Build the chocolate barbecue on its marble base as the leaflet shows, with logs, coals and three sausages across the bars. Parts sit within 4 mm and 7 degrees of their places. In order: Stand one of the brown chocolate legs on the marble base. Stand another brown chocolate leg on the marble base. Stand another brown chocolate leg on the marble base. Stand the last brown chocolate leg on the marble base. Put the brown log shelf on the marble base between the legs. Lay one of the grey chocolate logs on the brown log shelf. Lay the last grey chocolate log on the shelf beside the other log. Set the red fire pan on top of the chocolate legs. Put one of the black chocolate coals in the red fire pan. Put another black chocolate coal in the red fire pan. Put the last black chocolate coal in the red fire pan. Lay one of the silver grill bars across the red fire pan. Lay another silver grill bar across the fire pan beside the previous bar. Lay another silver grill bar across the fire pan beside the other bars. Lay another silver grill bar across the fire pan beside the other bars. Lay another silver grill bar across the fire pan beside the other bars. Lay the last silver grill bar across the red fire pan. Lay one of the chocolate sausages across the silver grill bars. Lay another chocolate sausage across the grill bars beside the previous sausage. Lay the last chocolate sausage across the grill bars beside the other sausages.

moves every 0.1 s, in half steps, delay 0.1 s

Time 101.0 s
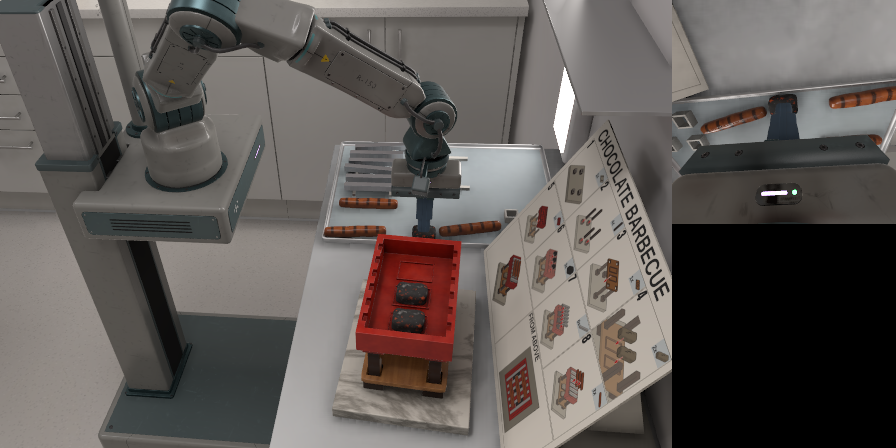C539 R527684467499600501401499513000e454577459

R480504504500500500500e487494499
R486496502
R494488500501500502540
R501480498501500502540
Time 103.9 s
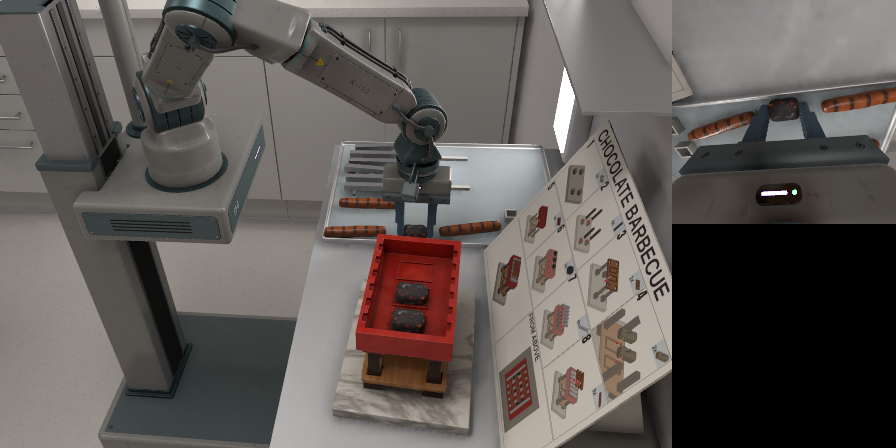C539 R524687468499600500401499515040e453577459

R499464498
R499434488
R497412476
R497404459500502500500
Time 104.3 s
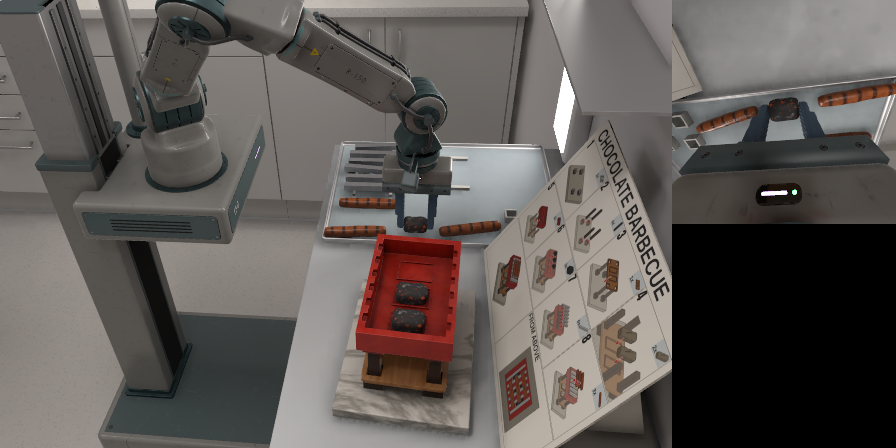C539 R524677466499600500401499515040e448572461

R494408443
R494418427500502500500
R492428415501504502500
R490440407
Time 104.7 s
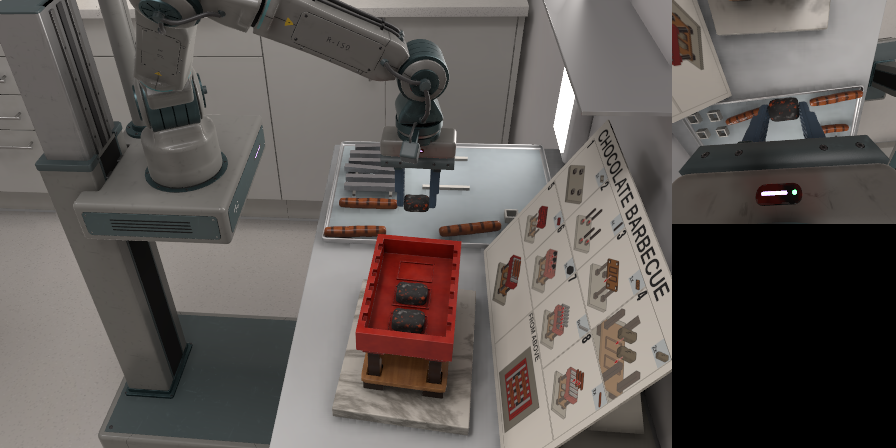C539 R523661456500600500401500516040e442569461

R490448401500502500500
R489454397
R489460397500502500500e498516480
R489476397498504501500e505522476
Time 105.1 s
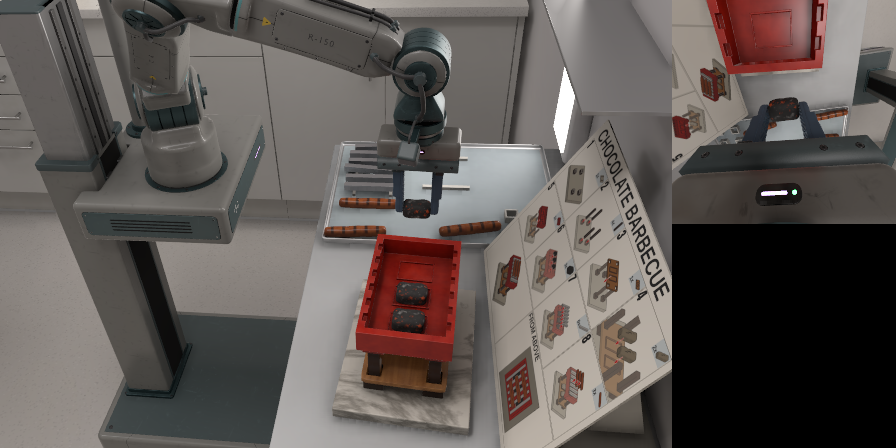C539 R521649436499600501402499517040e438571457

R491490403e508530471
R492510429e507530473
R497522459500502500500e506520484
R501518487e502510493
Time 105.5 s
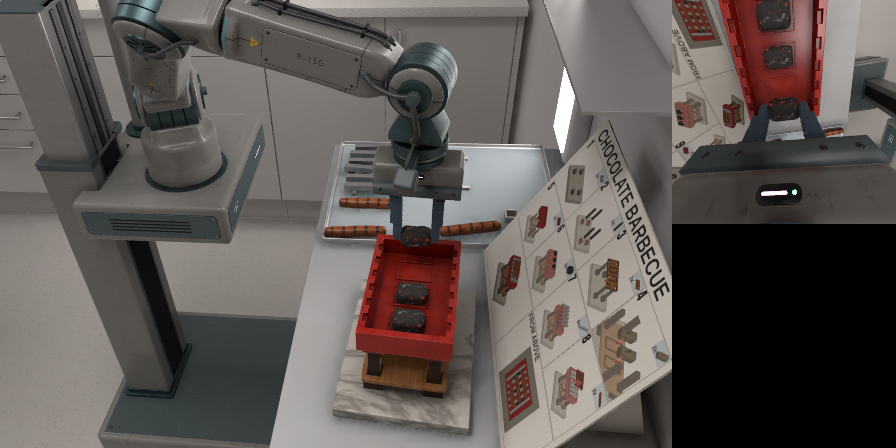C539 R519647417499600501402499519040e439577451

hold
hold
hold
R500510500
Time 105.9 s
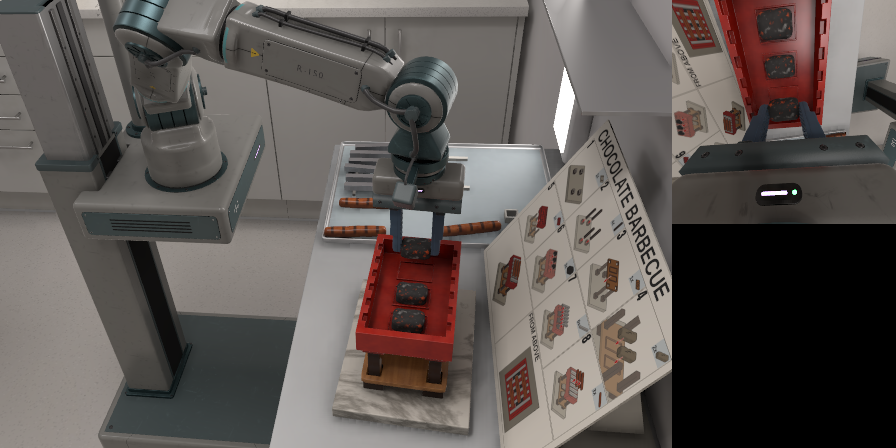C539 R519649415499600501402499520040e440578451

R500522500
R498536501
R498538501
R500534500
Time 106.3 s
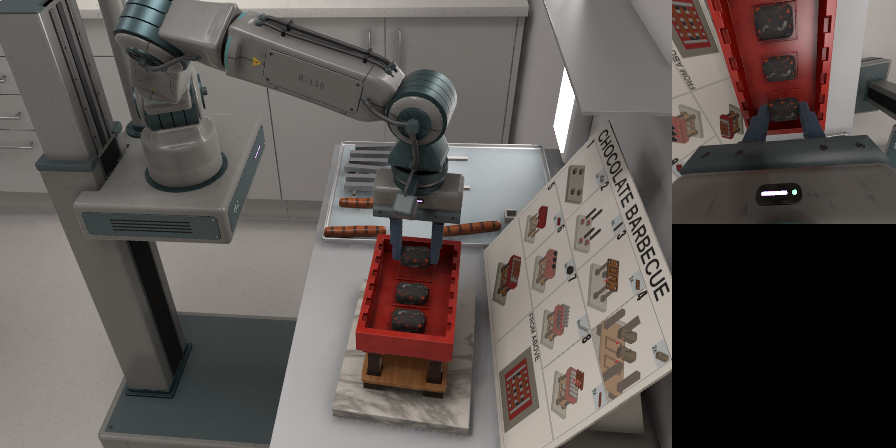C539 R519654415499600501402499520040e440579450

R500522500
R500512500
R500506500500500500510
hold
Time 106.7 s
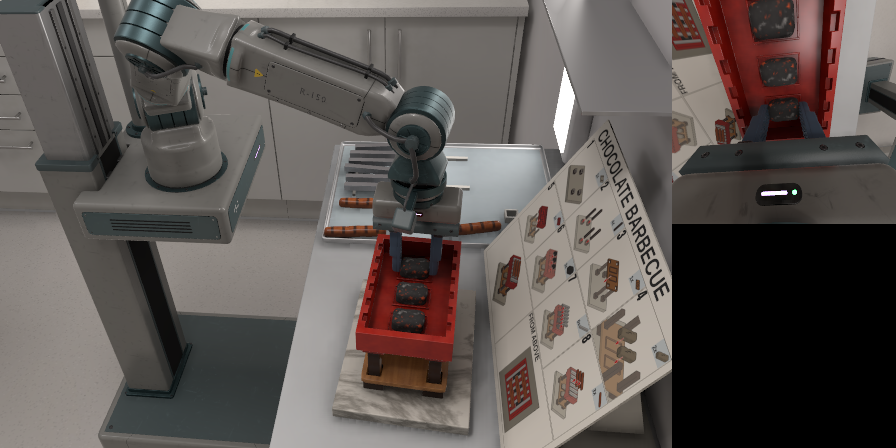C539 R519658415499600501402499520040e440581448

hold
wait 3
R498484501
R499468502500498500500
R498456515500486500500
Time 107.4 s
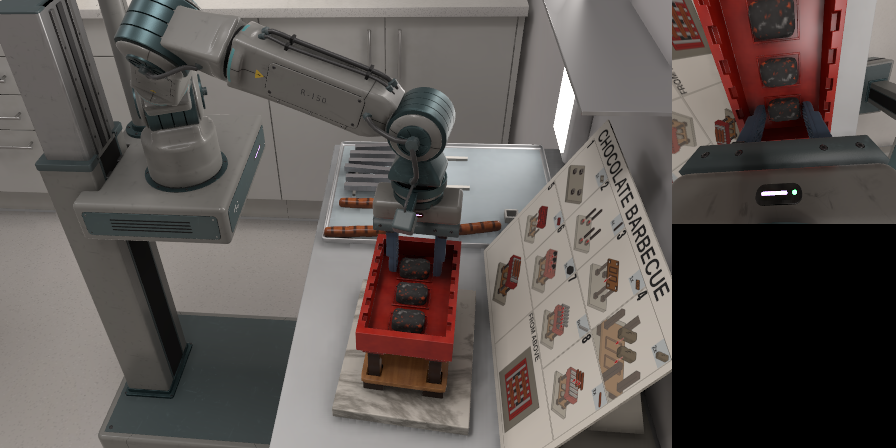C539 R519658415499600501402499520050e440580448

R499458532500472500500
R495470549500466500500
R494484560500464500473
R493498571500462500500
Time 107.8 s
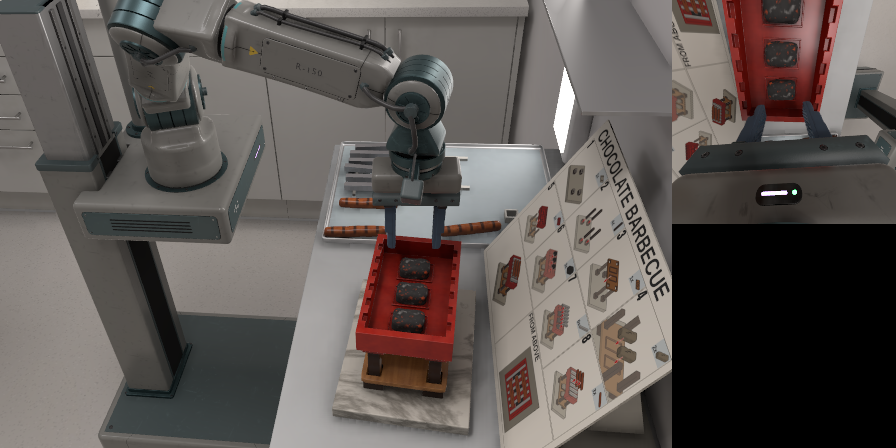C539 R518650421499600501400499504050e437576451

R493508577500462500500
R492514581500464500500
R493518579500464500500
R494520574502462499500
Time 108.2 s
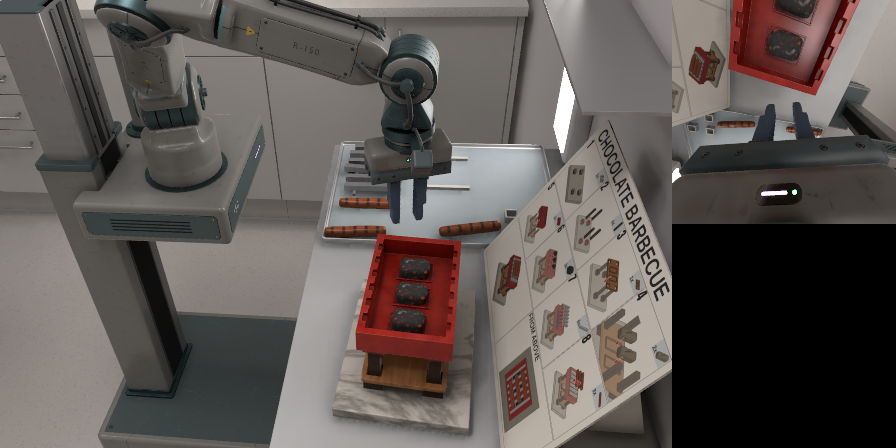C539 R517651436499600500402499478023e433572455

R495520568502462499500
R493518564500464500500
R493518564500464500500
R493518564501462502500
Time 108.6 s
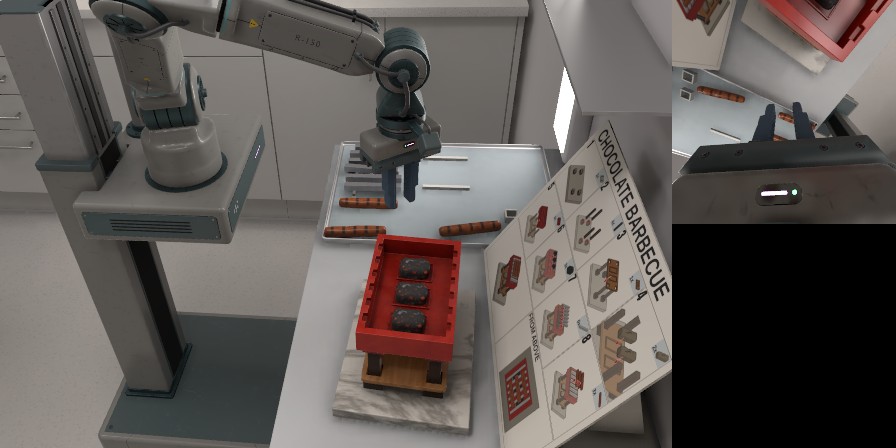C539 R516655451500600500412500453023e432570456

R494520560501462502500
R495518562500462500500
R494518566502462499500
R494520573502464499500
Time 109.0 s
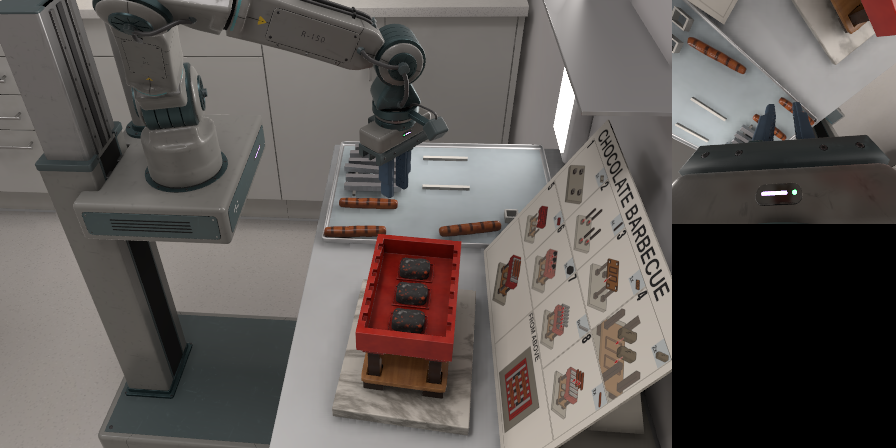C539 R514659464499600500428499431023e433570457

R493526579500464500500
R492530581500464500500
R492530581500462500500
R493532577502464499500
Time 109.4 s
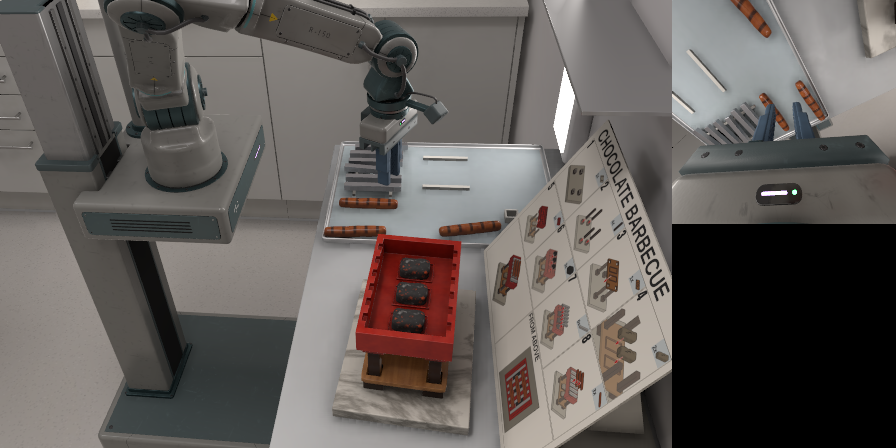C539 R513664479499600500448499414023e436570458

R496534572502464499500
R495538562500462500500
R495540554500464500500
R495536539500470500500
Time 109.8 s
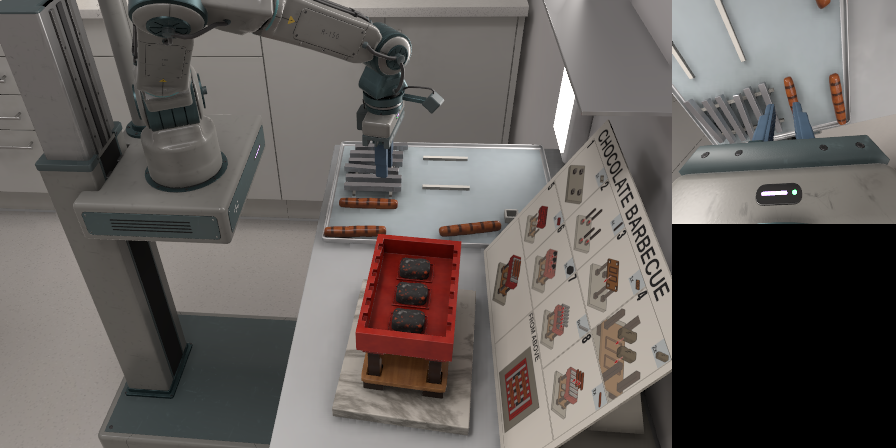C539 R512671494500600500473500404023e443572458

R497528526500478500500
R499516511
hold
R500500500
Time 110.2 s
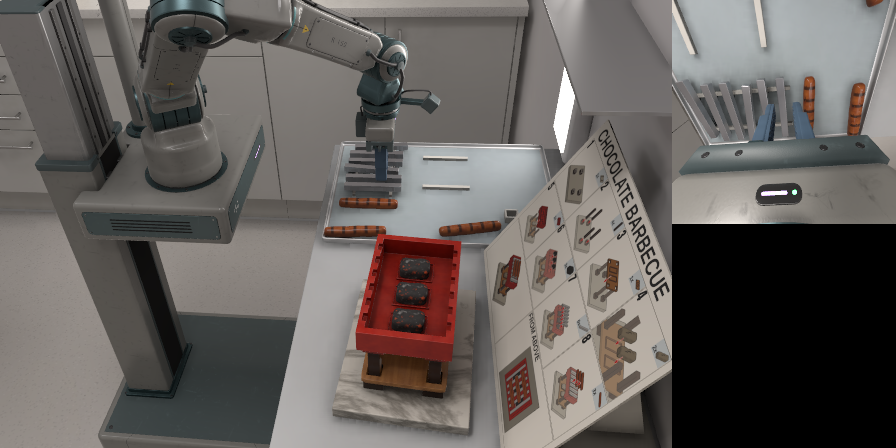C539 R511677500499600500489500401023e448575458

hold
hold
R500508500
R500518500
R500530500500498500500
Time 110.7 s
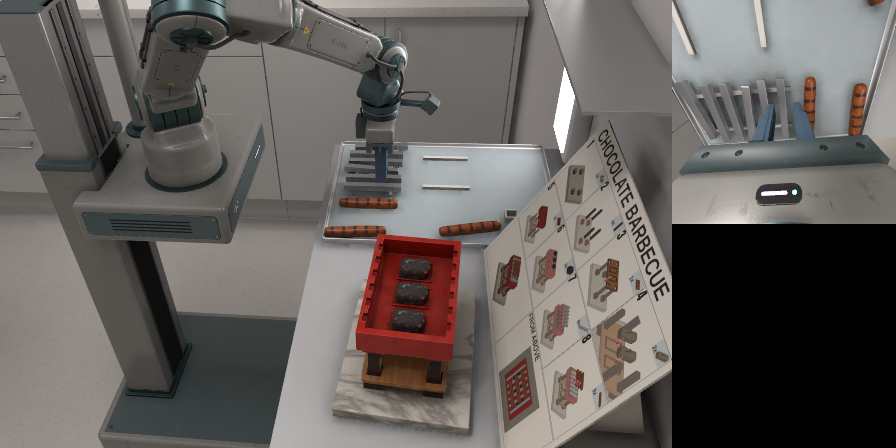C539 R511678500499600500489500401023e449575457

R500536500
R500532500
R500524500
R501512502
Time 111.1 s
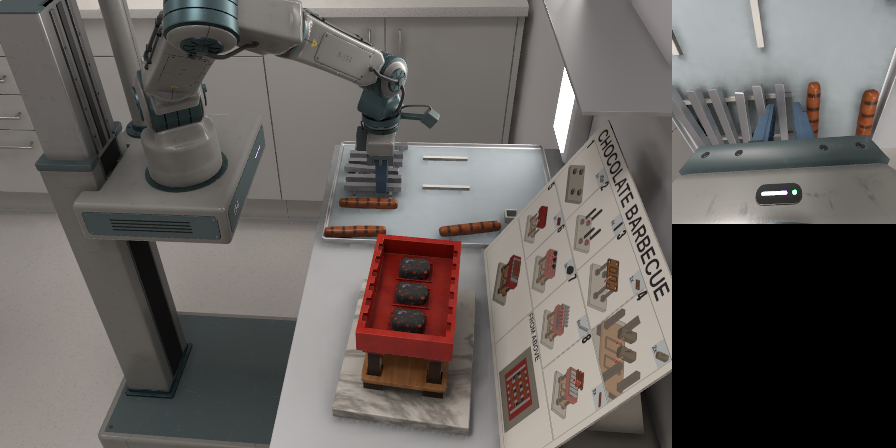C539 R511684500499600500489500401023e452577457

hold
R500500500
R499500498500500500477
hold
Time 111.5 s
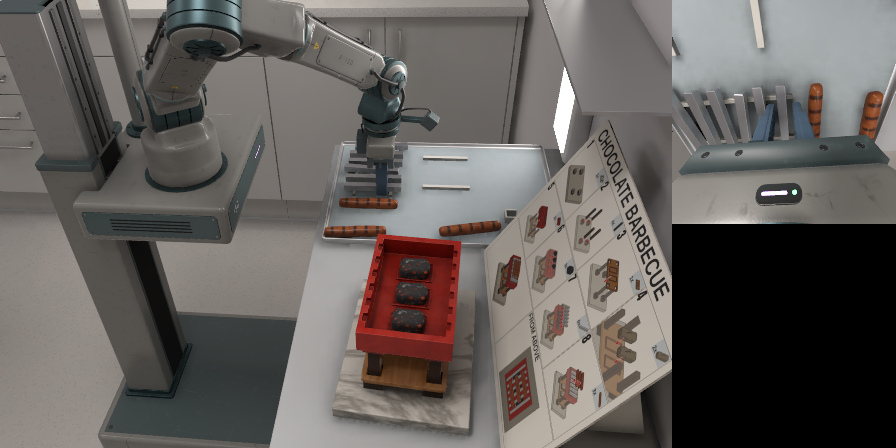C539 R511685500500600500489500401016e453578457

R500500500
hold
hold
hold
R499484498
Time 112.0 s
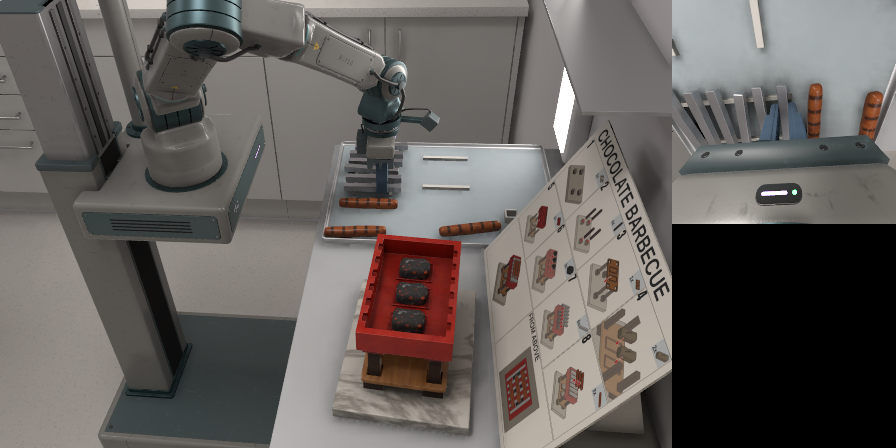C539 R511685500500600500489500401011e453578457

R500468492
R501448468
R504438441500502500500
R505436417
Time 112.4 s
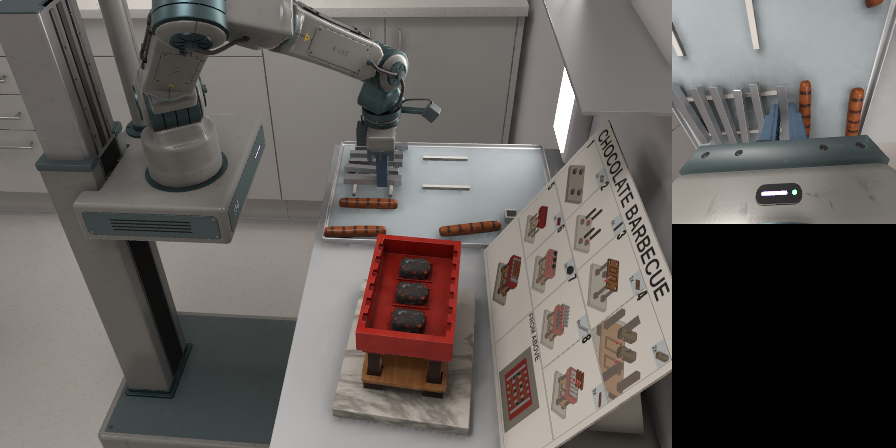C539 R512676494500600500489500401011e445575456

R505444407501502502500
R505452403501502502500
R506458398
R506460396500502500500e464514475
